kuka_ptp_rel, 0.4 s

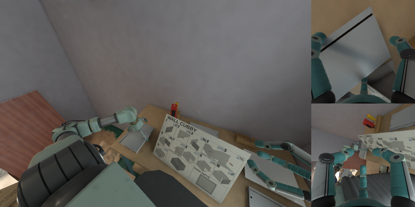R joints 123 65 -126 143 72 -13 -147, 389 -90 1206, 35 84 -41, -22 -35 -91, 50, tips 0 -33 146, 29 16 147, -28 16 146. L joints -5 61 -7 117 75 -91 -116, 394 441 880, 33 4 -94, 93 15 33, 142, tips 0 73 146, 79 -46 140, -81 -42 140. Torso joints 463. Base. Head 39 39. Camera 91 54 1510, 61 49 -63, 63 -78 0

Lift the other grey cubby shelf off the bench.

R: PTP_REL {A1 0.16, A2 0.06, A3 -0.20, A4 0.01, A5 0.17, A6 0.11, A7 -0.26}
R: GRIP(50.1)
L: PTP_REL {A1 7.00, A2 -2.87, A3 -4.72, A4 -1.64, A5 0.46, A6 -3.41, A7 -0.43}
L: GRIP(139.1)
SET_base({forward -3.3, left -0.4, turn_left 2.50})
